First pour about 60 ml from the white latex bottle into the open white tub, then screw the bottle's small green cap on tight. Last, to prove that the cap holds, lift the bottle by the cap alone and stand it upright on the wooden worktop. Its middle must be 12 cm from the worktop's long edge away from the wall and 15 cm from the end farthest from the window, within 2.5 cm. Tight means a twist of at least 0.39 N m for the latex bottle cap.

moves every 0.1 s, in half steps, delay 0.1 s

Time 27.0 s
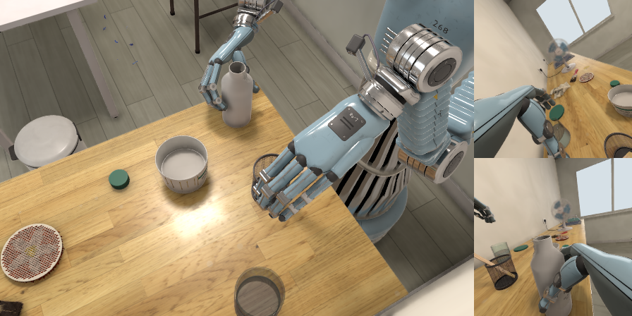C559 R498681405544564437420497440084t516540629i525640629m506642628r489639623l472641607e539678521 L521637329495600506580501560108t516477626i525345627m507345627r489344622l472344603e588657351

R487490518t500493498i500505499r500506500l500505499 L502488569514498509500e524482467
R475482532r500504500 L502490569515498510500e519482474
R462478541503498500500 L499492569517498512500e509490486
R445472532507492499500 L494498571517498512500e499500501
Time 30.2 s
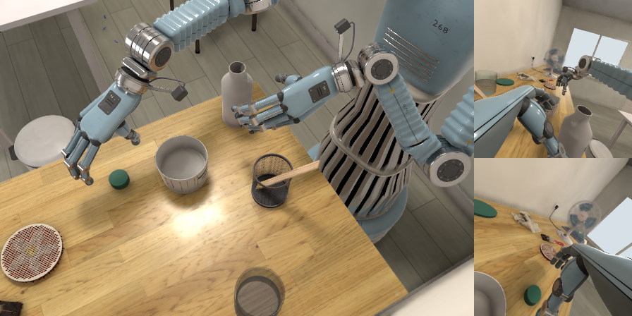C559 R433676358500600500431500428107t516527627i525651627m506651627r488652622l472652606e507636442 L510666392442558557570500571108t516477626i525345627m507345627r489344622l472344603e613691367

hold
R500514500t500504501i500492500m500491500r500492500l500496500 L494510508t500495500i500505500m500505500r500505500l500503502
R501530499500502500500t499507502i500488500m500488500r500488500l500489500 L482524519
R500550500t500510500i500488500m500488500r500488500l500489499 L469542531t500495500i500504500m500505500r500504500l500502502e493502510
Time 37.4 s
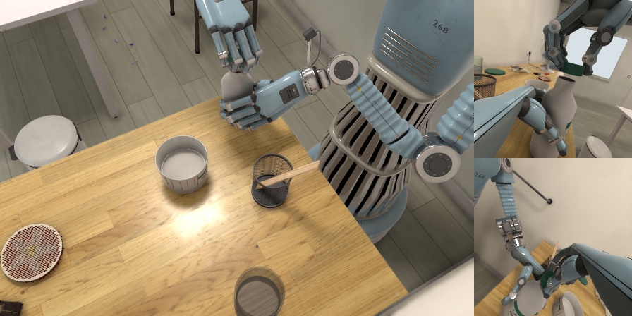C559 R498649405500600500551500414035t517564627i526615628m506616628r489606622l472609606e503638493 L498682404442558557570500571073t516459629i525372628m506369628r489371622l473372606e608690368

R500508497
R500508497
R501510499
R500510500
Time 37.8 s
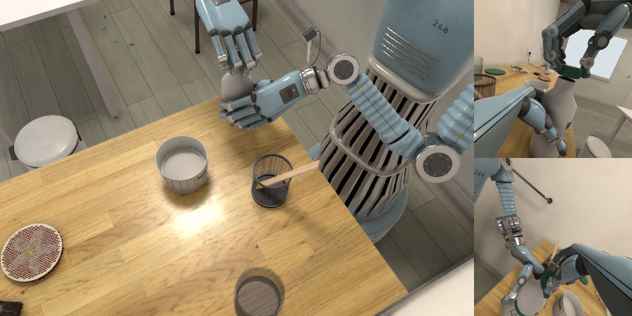C559 R498650404500600500551500414035t517564627i526615628m506616628r489606622l472609606e503639493 L498682404442558557570500571073t516459629i525372628m506369628r489371622l473372606e608690368

R500510500
R500508500
R501508501
R503508500
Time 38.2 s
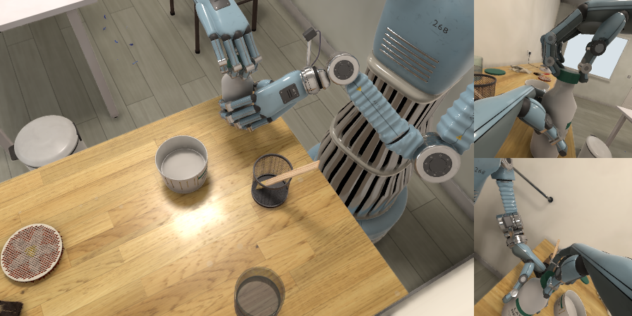C559 R497653404500600500551500414035t517564627i526615628m506616628r489606622l472609606e504640493 L498682404442558557570500571073t516459629i525372628m506369628r489371622l473372606e608690368

R501508499
R500510500
R500508500
R501504501
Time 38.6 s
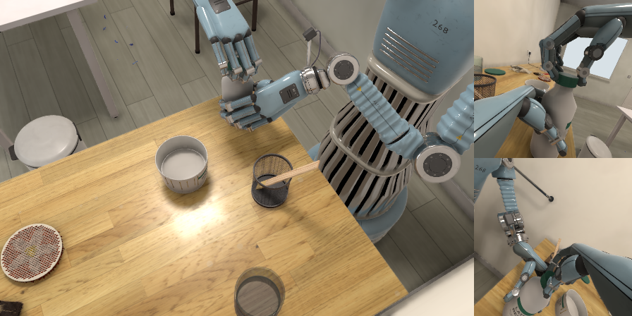C559 R498654404500600500551500414035t517564627i526615628m506616628r489606622l472609606e504641494 L498682404442558557570500571073t516459629i525372628m506369628r489371622l473372606e608690368

hold
R500502500
hold
hold
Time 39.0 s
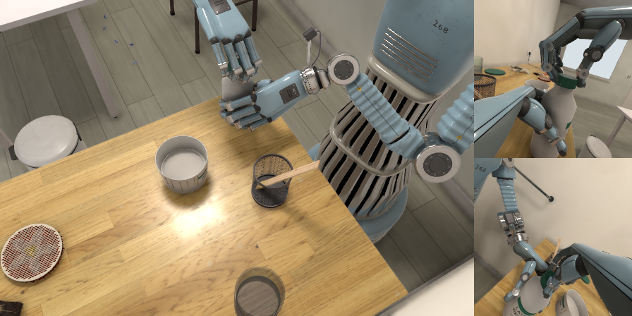C559 R498655404500600500551500414035t517564627i526615628m506616628r489606622l472609606e504642494 L498682405442558557570500571073t516459629i525372628m506369628r489371622l473372606e608690368

R500502500500520500500 Lt499485501m500509499
R500504500501544499500
R501504501503570500500
R501504499501588501500
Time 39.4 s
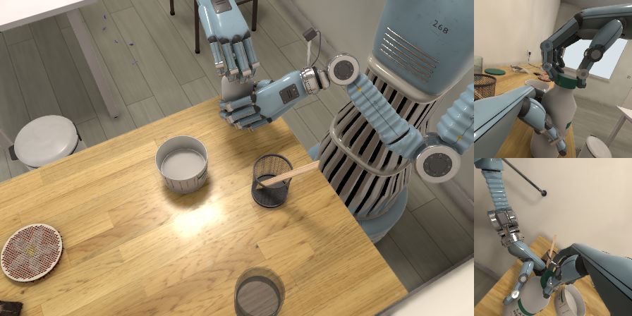C559 R498655404500600500536500407035t517564627i526615628m506616628r489606622l472609606e506641499 L498682404442558557570500571072t516458629i525372628m506369627r489371622l473372606e608690368

R503504500500592500500
R504506499500588500500e508466520
R503506497500590500500
R500506497500594500500
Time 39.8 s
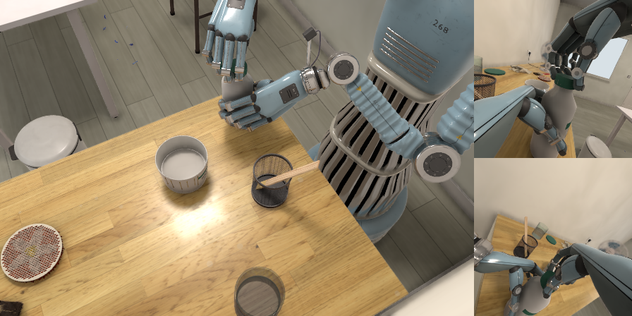C559 R498655404500600501469501405035t517564627i526615628m506616628r489606622l472609606e510632511 L498682404442558557570500571072t515458629i525372628m506368627r489371622l473372606e608690368

R497504497500598500500
R499504496501596499500e457502357
R500504494503584500500e468472369
R502504496504568502500e483432399
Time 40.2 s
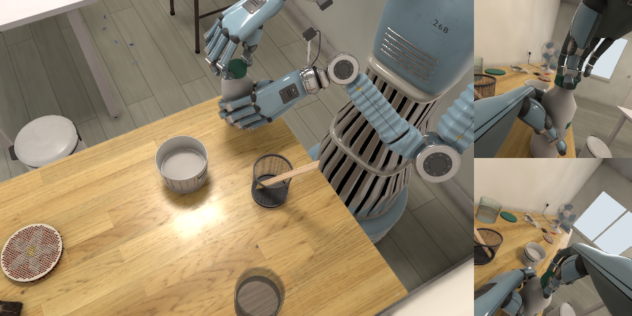C559 R498655404501600499418500442035t517564627i526615628m506616627r489606622l472609606e502633490 L498682404442558557570500571071t515458629i525371628m506368627r489371622l473372606e608690368

R500504497503560500500e497390421
R499504499501564499500e513366423 Le500500500
R497504500501574499500e526372413
R497504500501576499500e538394408
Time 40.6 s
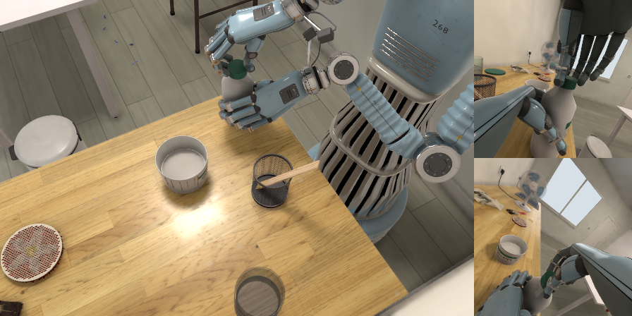C559 R498655403500600499400500498035t517564627i526614628m506616627r489606622l472609606e501611470 L498682404442558557570500571071t515458629i525371628m506368627r489371622l473372606e608690368

R497502500501566501500e536428424
R497502500501550501500e528458444
R497502500500528500500
hold
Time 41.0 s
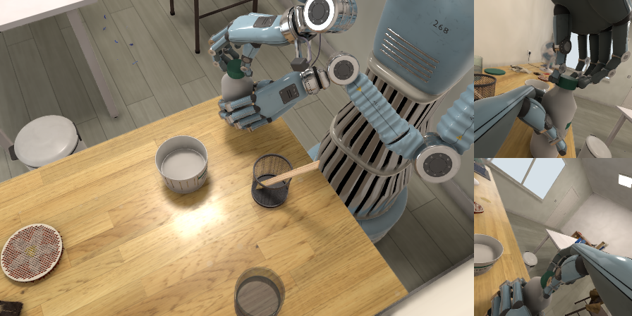C559 R498655403499600500411499546035t517564627i526614628m506616627r489606622l472609606e508594453 L498682404442558557570500571071t515458629i525371628m506368627r489371622l473372606e608690368

hold
Ri497480496m500488497
R500500500
Lt501486500i499514499
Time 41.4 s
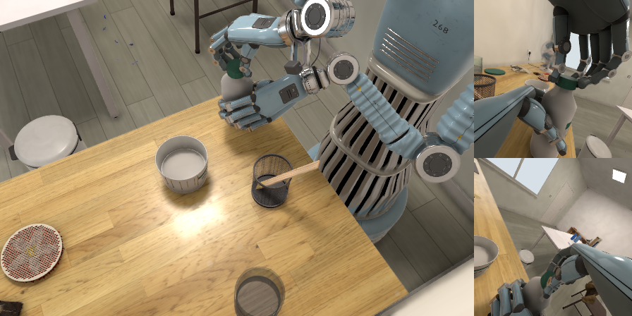C559 R498655403500600500413500549035t517564627i526614628m506616627r489606622l472609606e509594452 L498682404442558557570500571071t515458629i525371628m506368627r489371622l473372606e608690368

hold
hold
Rt501517497i498484497m500490497
R499502499500498500500t500507499i499494499m500496499e504488502
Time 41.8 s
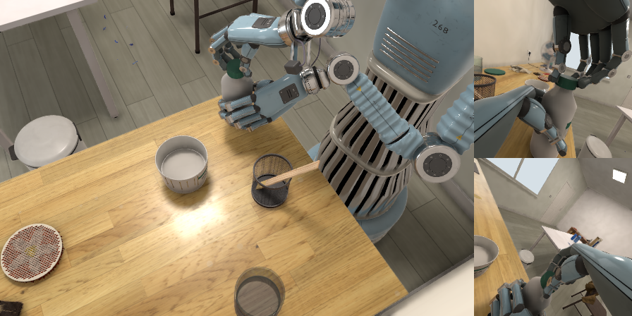C559 R498655403500600500413500549035t517564627i525614628m506616627r489606622l472609606e509594453 L498682404442558557570500571073t516459628i525371628m506368627r489371622l473372606e608690368

Rt500499500i500501500m500501500r500501500l500501500e506486500
R500502500500496500500t500497500i500503500m500503500r500503500l500503500e506486503
R500502500500494500500t500496501i500505500m500505500r500506500l500506500e505484506
R500502500500490500500t500489501i500513500m500511500r500516501l500521500e505482509
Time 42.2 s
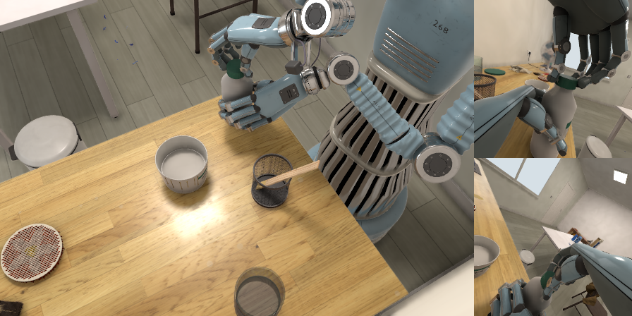C559 R497656403500600500412500548038t517561627i526616628m506617627r489606622l472609606e510591453 L498682404442558557570500571073t516459628i525371628m506368627r489371622l473372606e608690368

R500500500500476500500t500488501i500510500r500516501e508472523
R501498501500456500500t499492500m500505500r500514499l500512499e508464544
R503498503500434500500t499498500r500507499e500472579
R503500503499416499500t500501500i499500500
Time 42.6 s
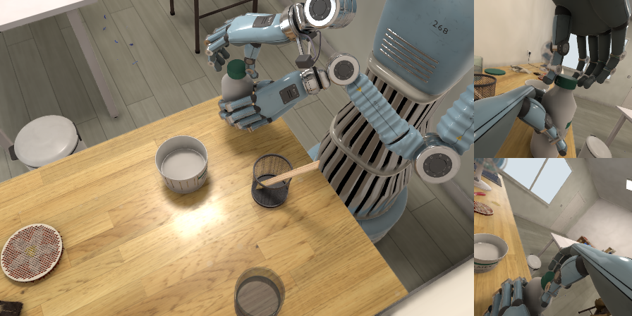C559 R497656403500600500404500529062t517549628i526628628m506628627r489625623l472630606e511585458 L498682404442558557570500571073t516459628i525371628m506368627r489371622l473372606e608690368

R501500504500408497500
R500498503500406500500
R501498501499404501500
R503500503499406499500
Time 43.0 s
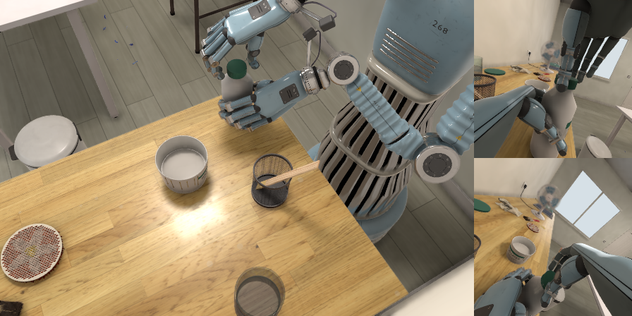C559 R498656403500600501408501462061t516550628i525628628m506628627r489628623l472631606e510588487 L498682404442558557570500571073t516459628i525371628m506368627r489371622l473372606e608690368

R500498506499418499500
R497498503497430500500
R499498501497436500500
R496498501497444500500
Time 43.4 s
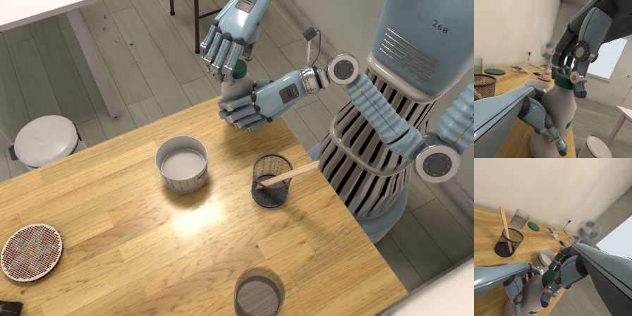C559 R498656404500600501450501414061t516550628i525628628m506628627r489628623l472631606e516595511 L498682404442558557570500571073t516459628i525371628m506368627r489371622l473372606e608690368

R494498503499450499500
R496498501499450499500
R496498498500446500500
R496498501500440500500e474526475
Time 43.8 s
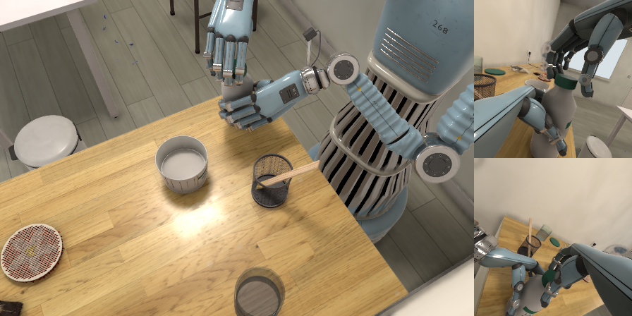C559 R498656404500600501490501401061t516550628i525628628m506628627r489628623l472631606e517597513 L498682404442558557570500571073t516459628i525371628m506368627r489371622l473372606e608690368

R499498501499436499500
R500500500499438499500
R500500497500446500500
R500500500500464500500
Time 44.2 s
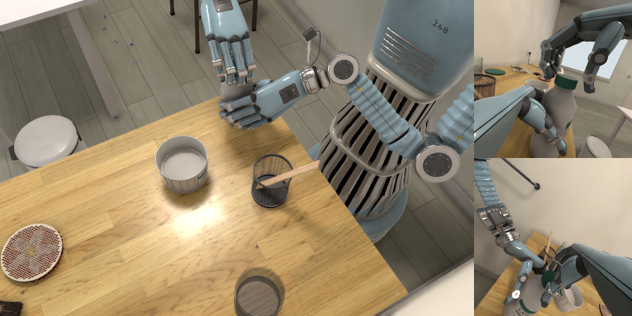C559 R497656405500600500536500407061t516550628i525628628m506628627r489628623l472631606e510603505 L498682404442558557570500571073t516459628i525371628m506368627r489371622l473372606e608690368

R501500501500484500500
hold
hold
Rt500499500i500499500m500499500r500499500l500499500
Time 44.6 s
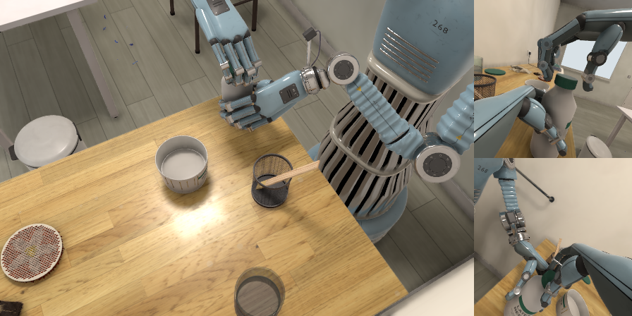C559 R497656404500600500551500414061t516550628i525628628m506628627r489628623l472631606e508605500 L498682404442558557570500571073t516459628i525371628m506368627r489371622l473372606e608690368

R500500500t500510499i500489500m500488500r500488500l500488500
Ri500489500
Rt500510499i500488500m500488500r500488500l500488500
Rt500511499i500488500m500501500r500490500l500495500
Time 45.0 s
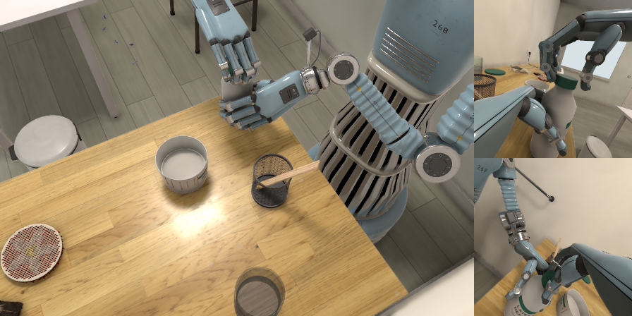C559 R497656404500600500551500414045t516557628i525619628m506619627r489618623l472621606e508604500 L498682404442558557570500571073t516459628i525371628m506368627r489371622l473372606e608690368

Rt500503501i500500499m500500499r500496500l500497500
Rt500507500i499497499m500497499
Rt501512499i499491498m500492499
Rt501512498r500501500
